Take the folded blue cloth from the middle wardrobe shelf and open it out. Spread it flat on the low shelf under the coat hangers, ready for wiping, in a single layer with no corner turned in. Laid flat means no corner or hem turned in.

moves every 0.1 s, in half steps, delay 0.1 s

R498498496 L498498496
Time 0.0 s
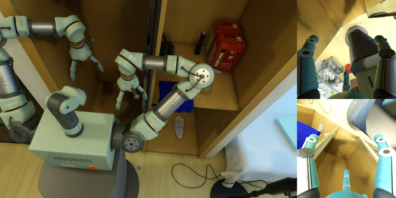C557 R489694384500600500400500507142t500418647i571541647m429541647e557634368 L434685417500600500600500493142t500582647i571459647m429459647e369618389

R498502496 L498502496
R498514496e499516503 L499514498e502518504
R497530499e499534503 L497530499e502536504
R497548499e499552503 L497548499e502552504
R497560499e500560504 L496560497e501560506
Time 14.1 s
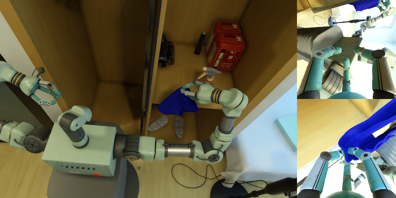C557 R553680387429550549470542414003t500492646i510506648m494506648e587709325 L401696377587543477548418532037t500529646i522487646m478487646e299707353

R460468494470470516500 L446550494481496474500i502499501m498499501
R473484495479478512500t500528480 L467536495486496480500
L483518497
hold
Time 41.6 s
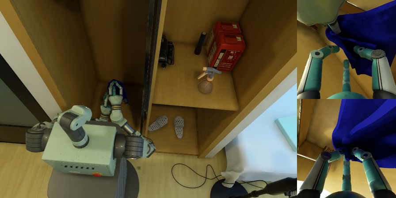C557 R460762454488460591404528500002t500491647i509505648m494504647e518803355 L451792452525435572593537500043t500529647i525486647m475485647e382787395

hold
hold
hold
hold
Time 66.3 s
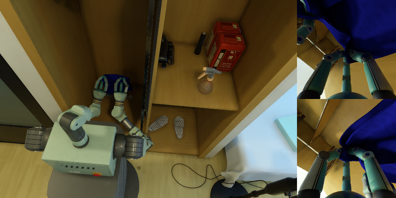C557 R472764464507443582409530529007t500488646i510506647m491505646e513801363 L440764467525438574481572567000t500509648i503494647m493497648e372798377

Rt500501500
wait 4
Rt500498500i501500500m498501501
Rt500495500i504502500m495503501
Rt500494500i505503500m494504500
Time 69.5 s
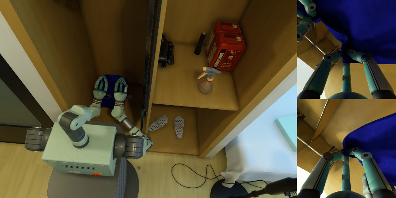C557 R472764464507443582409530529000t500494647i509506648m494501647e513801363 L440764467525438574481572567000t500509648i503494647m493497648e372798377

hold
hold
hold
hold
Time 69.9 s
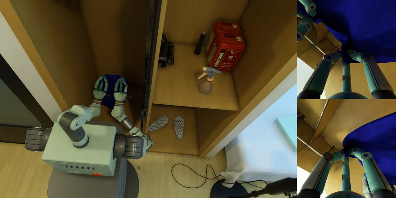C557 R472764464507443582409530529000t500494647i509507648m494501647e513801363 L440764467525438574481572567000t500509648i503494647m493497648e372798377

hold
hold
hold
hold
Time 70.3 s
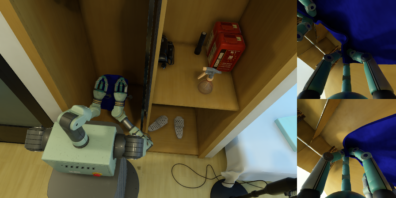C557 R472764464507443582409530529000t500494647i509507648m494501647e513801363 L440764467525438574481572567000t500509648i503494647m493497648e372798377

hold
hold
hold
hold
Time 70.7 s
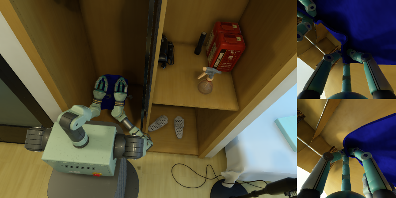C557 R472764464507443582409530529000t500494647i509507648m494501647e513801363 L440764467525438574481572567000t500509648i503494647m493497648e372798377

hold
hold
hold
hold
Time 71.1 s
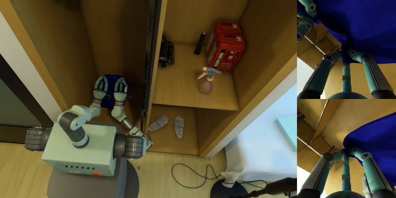C557 R472764464507443582409530529000t500495647i509507648m494502647e513801363 L440764467525438574481572567000t500509648i503494647m493497648e372798377

hold
hold
hold
hold
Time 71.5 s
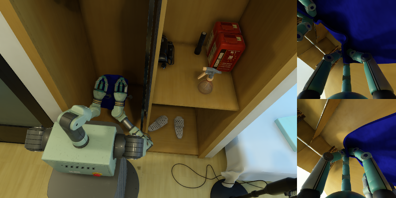C557 R472764464507443582409530529000t500495647i509507648m494502647e513801363 L440764467525438574481572567000t500509648i503494647m493497648e372798377

hold
hold
hold
hold
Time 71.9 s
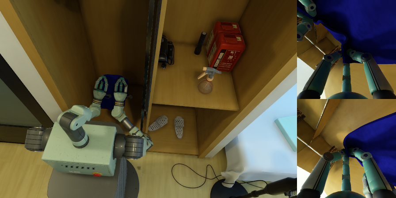C557 R472764464507443582409530529000t500495647i509507648m494502647e513801363 L440764467525438574481572567000t500509648i503494647m493497648e372798377

hold
hold
hold
hold
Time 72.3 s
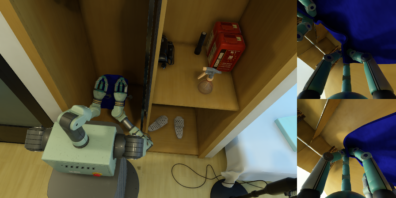C557 R472764464507443582409530529000t500495647i509507648m494502647e513801363 L440764467525438574481572567000t500509648i503494647m493497648e372798377

hold
hold
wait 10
R497498512492502502500 L499500512496498500500
R496500530484504503500 L497506528492494497500
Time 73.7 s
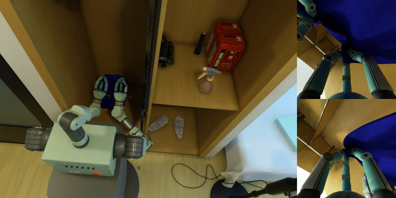C557 R472764464507443582409530529000t500495647i509507648m494502647e513801363 L440764467525438574481572567000t500509648i503494647m493497648e373798377

R495500551472506506500e465496525 L497512550487492495500
R495502566464508508500e455492532 L495516566484488494500
R494504573459508510500e446488541 L496518577481488493500
R494504578456510509500e440484546 L497518579481486493500
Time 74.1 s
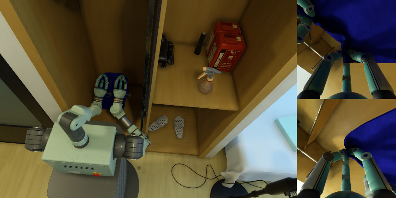C557 R471765474513457590409532528000t500495647i509507648m494502647e506800368 L439767476519443580480577560000t500509648i503494647m493497648e379797380

R495502579454510510500e439476555 L496518581481486493500
R494498582454508510500 L496514581481486493500
R495494584458508513500 L498508585480486494500
R496494586458506515500 L498504585477488493500e552466546
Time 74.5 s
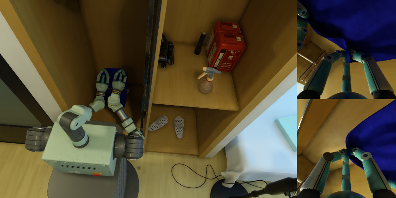C557 R470767488520483597409534524000t500495647i509507648m494502647e496795377 L438770491510451587479584550000t500509648i503494647m493497648e388794387

R497490588462504522500 L498498587471490494500e550464545
R499488589465502529500 L501494588465492492500e549462543
R500484590470500534500 L502488590463494491500
R503482591470500536500 L504484589463494491500
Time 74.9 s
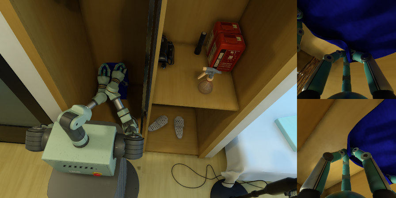C557 R470766504523507597406526520000t500495647i509507649m494502647e487785390 L437771506503466594480592534000t500509648i503494647m493497648e396788395

R504478593470500536500 L503480591462496494500
R504478595470500536500t500530478 L505478592462496494500
R504476595472500535500 L505478592463496491500
R503478591472498535500 L506478590463494491500
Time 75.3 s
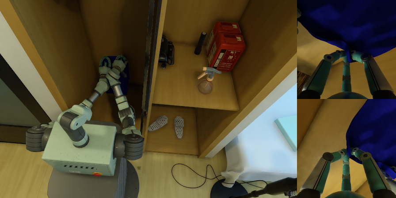C557 R470764521519529594402509517000t500495647i509507649m494502647e482767404 L438769523499487599484598512000t500509648i503494647m493497648e405776404

R504480575477498531500i461476463 L504480575468496493500
R504482556482500524500 L502482556476498496500
R505488531489500514500 L501488530486498498500
hold
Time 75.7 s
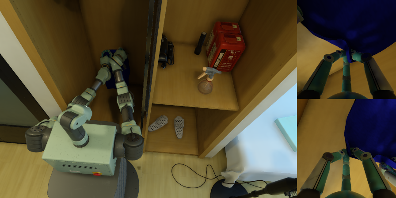C557 R470762534512543589401495516000t500495647i509507649m494502647e480745414 L438767536496504600488599495000t500509648i503494647m494497648e412760413

hold
L497494495497500499500
hold
L497494493
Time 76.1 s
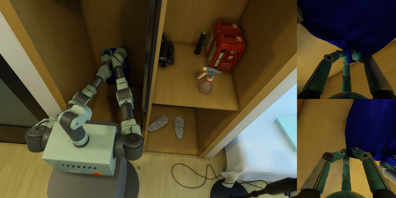C557 R470762535511545589401494516000t500495647i509507649m494502647e480743415 L438767538496507600489599493000t500509648i503494647m494497648e412758414

hold
hold
hold
hold
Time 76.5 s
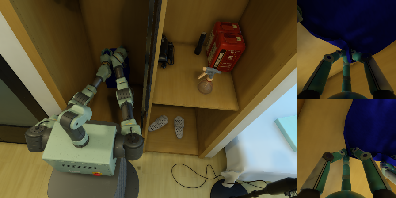C557 R470762535511545589401494516000t500495647i509507649m494502647e480743415 L438767538496507600489599493000t500509648i503494647m494497648e412759414

hold
R500494491
R499494489
hold
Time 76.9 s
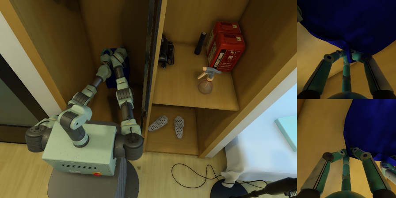C557 R470762535512545589401494516000t500495647i509507649m494502647e481744414 L438767538496507600489599493000t500509648i503494647m494497648e412759414

hold
hold
hold
hold
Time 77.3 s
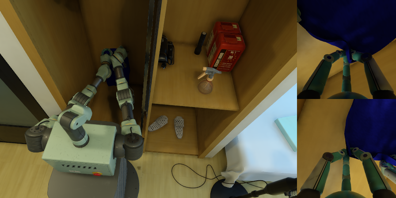C557 R470762535512545589401494516000t500495647i509507649m494502647e480744414 L438767538496507600489599493000t500509648i503494647m494497648e412759414

hold
hold
hold
hold
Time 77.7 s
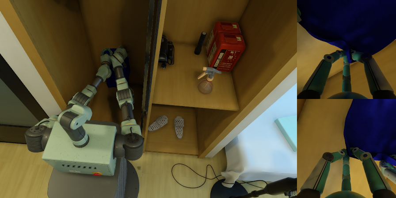C557 R470762535512545589401494516000t500495647i509507649m494502647e480744414 L438767538496507600489599493000t500509648i503494647m494497648e412759414

hold
hold
hold
hold
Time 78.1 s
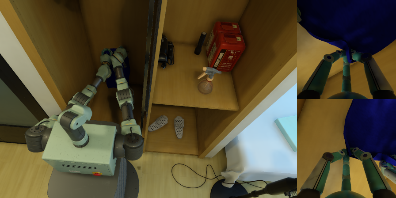C557 R470762535512545589401494516000t500495647i509507649m494502647e480744414 L438767538496507600489599493000t500509648i503494647m494497648e412759414

hold
hold
hold
hold
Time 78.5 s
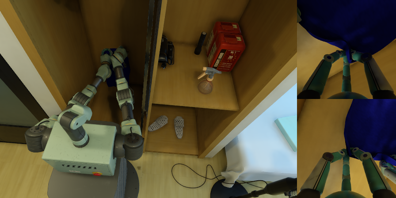C557 R470762535512545589401494516000t500495647i509507649m494502647e480744414 L438767538496507600489599493000t500509648i503494647m494497648e412759414

hold
R501504493e502498504 L499504494e500498504
R501520493e502514504 L499520494e500514504
R501542493e501532502 L497540495e500532504
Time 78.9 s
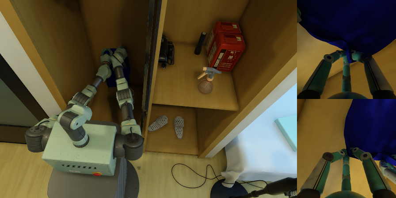C557 R470762535512545589401494516000t500495647i509507649m494502647e481746414 L438768537496507600489599493000t500509648i503494647m494497648e412760414

R502554495e499542503 L497552495e502544504
R500554496e499544503 L497552495e502546504
R500542496e499540503 L497542495e502546504
R499524494 L497524493e502530504
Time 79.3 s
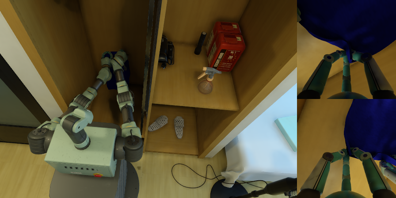C557 R470772535512545589401494516000t500495647i509507649m494502647e481755414 L438777538496507600489599493000t500509648i503494647m494497648e412769414

hold
hold
hold
hold
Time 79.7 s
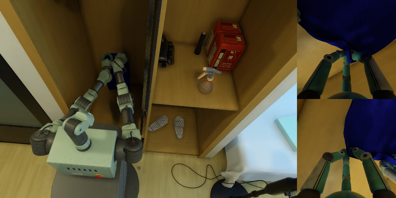C557 R470774535512545589401494516000t500495647i509507649m494502647e481757414 L438780538496507600489599493000t500509648i503494647m494497648e412771414

L499496494
hold
hold
hold
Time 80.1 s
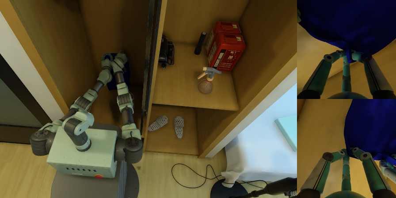C557 R470774535512545589401494516000t500495647i509507649m494502647e481757414 L438780538496507600489599493000t500509648i503494647m494497648e412771414

hold
hold
hold
hold
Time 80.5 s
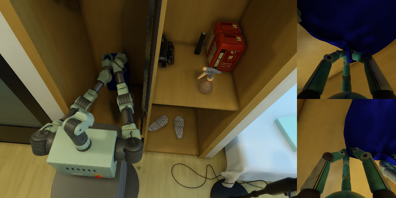C557 R470774535512545589401494516000t500495647i509507649m494502647e481757414 L438780538496507600489599493000t500509648i503494647m494497648e412771414

R498500472 L495496469
R495502452 L490496445502500499500
R494504430 L487498424
R495498423 L489496419
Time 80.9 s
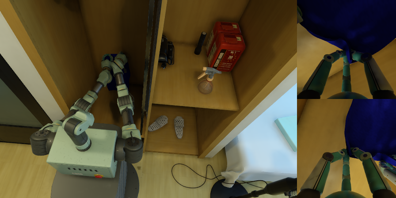C557 R470775530511545589401494516000t500495647i509507649m494502647e481767411 L438780533496507600490599493000t500509648i503494647m494497648e409781408

R496498434 L493496433501500502500
hold
R499498503 L499496503
R502498541 L502496543
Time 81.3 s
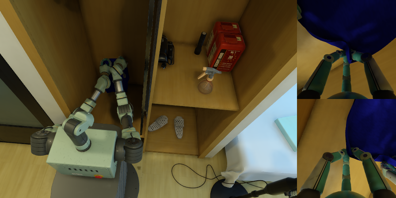C557 R469775521511545589401494516000t500495647i509507649m494502647e480775406 L437780523496506600489599493000t500509648i503494647m494497648e406789403

R505496564 L505496564
R508496569 L506496570
R508496556 L506496555
hold
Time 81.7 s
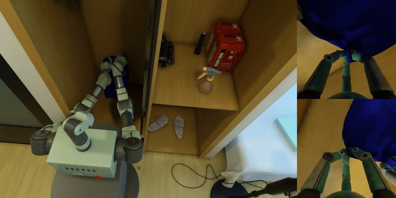C557 R469775532512545589401494516000t500495647i509507649m494502647e481761413 L437780534495506600489599493000t500509648i503494647m494497648e411776411

R503500505 L500500504
R500512491497500499500 L498512492498502496500
R499532487496500495500 L496532486496502495500
R499560483491500491500 L494560483492504493500
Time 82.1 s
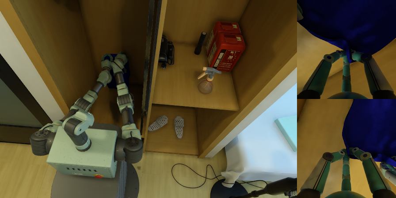C557 R470777534512546588401494516000t500495647i509507649m494502647e480758414 L438781536496507600490599493000t500509648i503494647m494497648e411774412

R496584478489498485500 L494582478489506490500
R497600470488498484500 L495598469488506488500
R497608460487496482500 L495604460489508490500
R496608449489494481500 L494610450489508494500
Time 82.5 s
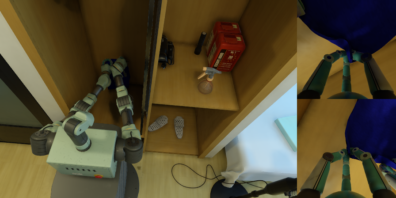C557 R470792531515550585401503516000t500495647i509507649m494502647e479764412 L437796533500513599495599487000t500509648i503494647m494497648e410780409

R495610438488492479500 L493608442488508499500
R495608432488490479500 L492606435489508501500
R495606427489490481500 L491602429489508501500
R495602423489492481500 L491600425489510501500
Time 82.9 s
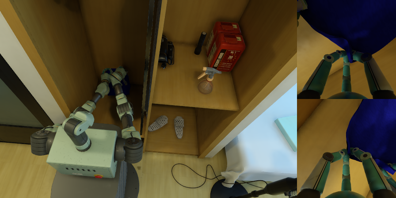C557 R469811521517554582402516510000t500495647i509507649m494502647e480779404 L437816524504519598496598481000t500509648i503494647m494497648e406792401

R492600417490492483500 L491596420489510501500
R491596414490490483500 L490594416489508501500
R494594410494484483500 L490590412489508501500
R495590408497474484500 L491586409487510501500
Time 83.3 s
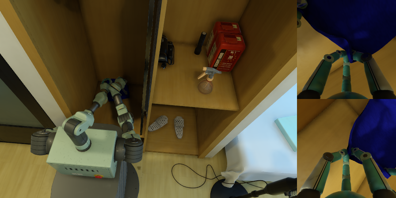C557 R468829508519557580404527503000t500495647i509507649m494502647e482794392 L436834511509526596495597475000t500509648i503494647m494497648e401803390

R496588402502468486500e564584415 L489582410486512502500
R496584401503466488500e575574414 L491578409485512500500
R494580401503466488500 L491574409485512500500
R495572408502468490500 L493568413487510500500
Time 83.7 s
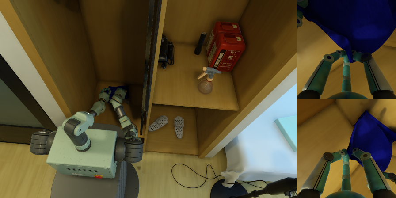C557 R467844491509555583407536487000t500495647i509507649m494502647e494808377 L434849495515534593492594467000t500509648i503494647m494497648e392811379

R494560421502472490500 L491558425489508501500
R495548438501480493500 L494544443492506502500
R496532458502486495500 L498528461494504501500
L498514481
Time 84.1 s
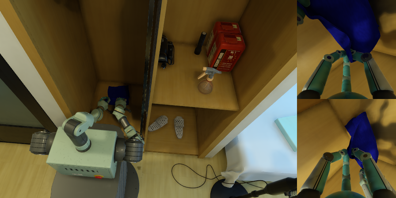C557 R466855478499554584413541473000t500495647i509507649m494502647e502813368 L434859483519540590490592462000t500509648i503494647m494497648e386815372

hold
R501498497 L501498497500502500500
hold
L499496498
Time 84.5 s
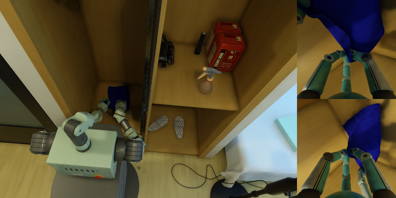C557 R466856477498554584414541471000t500495647i509508649m494502647e502814367 L433860481520541589490591461000t500509648i503494647m494497648e386815372

hold
hold
R499498503
R500498504
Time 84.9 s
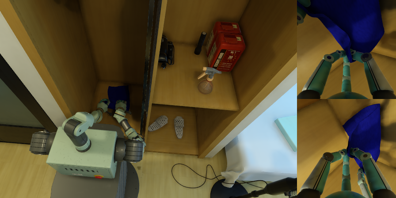C557 R466856477498554584414541471000t500495647i508508649m494502647e502814367 L433860481520540589490591461000t500509648i503494647m494497648e386815372

hold
hold
hold
hold
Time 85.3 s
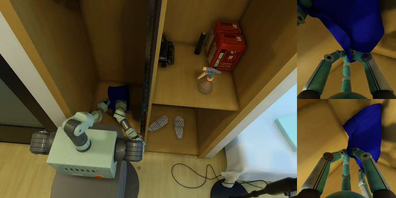C557 R466856477498554584414541471000t500495647i508508649m494502647e502813368 L433860481520541589490591461000t500509648i503494647m494497648e386815372

hold
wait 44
R500498496 L500498496
R503508483498498501500 L503508483497502499500
R508524465496494502500 L505522464494504501500
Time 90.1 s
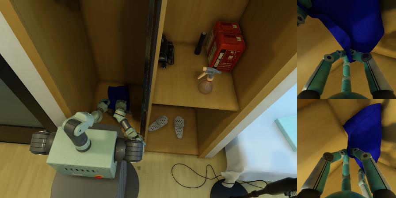C557 R466857477498554584414541471000t500495647i508508649m494502647e503814367 L434861481521541589490591461000t500509648i503494647m494497648e385815371

R513542443494492501500 L509540443491510500500
R519556427494490501500 L510552427489512501500
R519564418493488503500 L512560417487514500500e478512462
R520568416493488503500 L516558415485514500500e479510464
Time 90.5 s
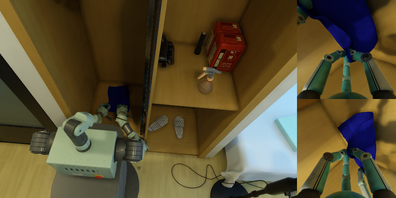C557 R469866466493557582415539465000t500495647i508508649m494502647e509816359 L436869470526546585487589456000t500509648i503494647m494497648e382817366

R518564421491490504500 L515558418486514502500e481508469
R518560425490494502500 L513554423488514503500e484508474
R518556430488496503500 L513550428489514505500e489506476
R517554432488498503500 L514548430490514507500
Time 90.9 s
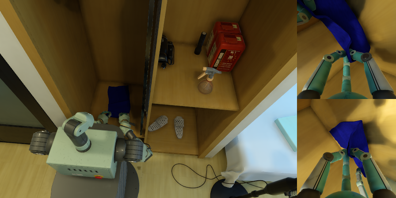C557 R472877453488561578416536459000t500495647i508508649m494502647e515818351 L438879456532553579482585450000t500509648i503494647m494497648e379819360

R517552432486498504500 L513546432488514508500
R516552435486498504500 L513544434489516510500
R514548440488498503500 L510542440491516509500
R511544448491498500500 L510538445493516508500
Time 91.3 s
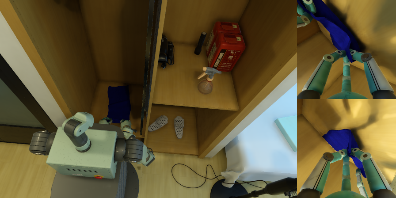C557 R475886442486567573416530456000t500495647i508508649m494502647e518818345 L441887445536559572473581447000t500509648i503494647m494497648e377819358

R511540453493496499500 L508534450492518511500
R509538458493496499500 L507532453492518511500
R507532464493496499500 L505526463493516510500
R504524471 L505520469494514507500
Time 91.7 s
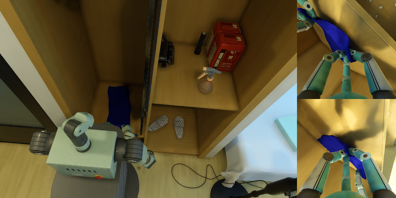C557 R477893434485570570417529453000t500496647i508508649m494502647e520818342 L443894437539564566463576447000t500509648i503494647m493497648e375819358

R503512483 L503510483
hold
hold
hold
hold
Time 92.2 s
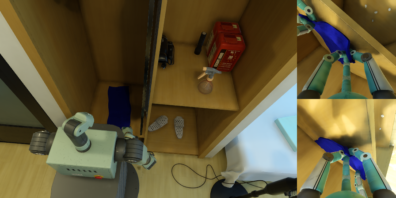C557 R477895432484571569417529452000t500496646i508508649m494502647e520818341 L443895434540566563460575447000t500509648i503494647m493497648e374818359

hold
hold
R497496499
hold
hold
hold
R500498500
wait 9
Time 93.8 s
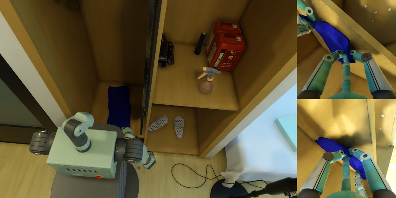C557 R477895432484571569417529452000t500496646i508508649m494503647e520818341 L443895435540566563460575447000t500509648i503494647m493497648e374818359

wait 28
R499496498i462475463 L499496498m536520465
R499494498t500521485i470480473m527485476 L499494498t500475484i475518476m529516475
Rt500502495i489491489m508496492 Lt500493494i495507492m509504491
Rt500487500i506500497m492506499 Lt500508498i511497499m492495498
Rt500484501i509502498m489508500 Lt500511499i515496500m489493499
R501498497t500491502i504500500m494506502 L501496497t500504500i510499502m494496501
